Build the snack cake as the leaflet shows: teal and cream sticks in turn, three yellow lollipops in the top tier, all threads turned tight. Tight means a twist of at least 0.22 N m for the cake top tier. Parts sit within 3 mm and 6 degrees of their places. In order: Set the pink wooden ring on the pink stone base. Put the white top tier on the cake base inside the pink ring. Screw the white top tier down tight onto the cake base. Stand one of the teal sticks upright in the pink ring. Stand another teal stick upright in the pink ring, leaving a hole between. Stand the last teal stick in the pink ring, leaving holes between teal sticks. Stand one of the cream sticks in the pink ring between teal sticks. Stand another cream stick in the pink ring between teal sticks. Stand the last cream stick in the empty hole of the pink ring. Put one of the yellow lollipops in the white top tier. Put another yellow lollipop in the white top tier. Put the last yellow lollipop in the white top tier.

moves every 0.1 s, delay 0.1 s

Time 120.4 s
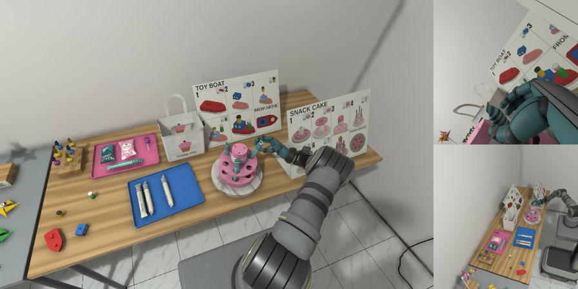C548 R540649386404483477476505597026t513520604i517560605m503558605e566601325

Rt500504500i500497500m500496500
Rt500503500i500497500m500496500
Rt500503500m500496500
Rt500499500i500497500m500501500
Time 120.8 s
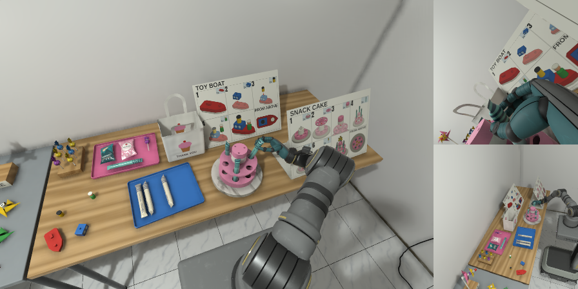C548 R540649386404483477476505597019t513524604i517556605m503554605e566601325

Ri500497501
hold
Rt500499500i500496500
Ri500494500
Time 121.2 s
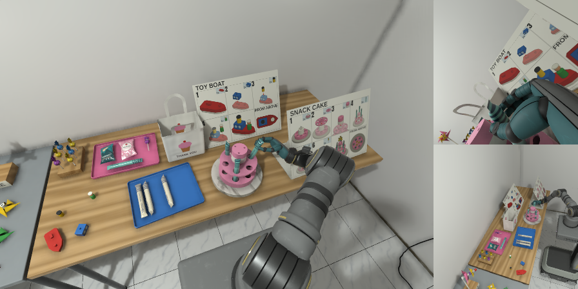C548 R540649386404483477476505597019t513523604i517553606m503555605e566601325

Ri500494500
Rt500505499i500498499m500499500
Rt501507499
Rt501508499i500498499m500498500
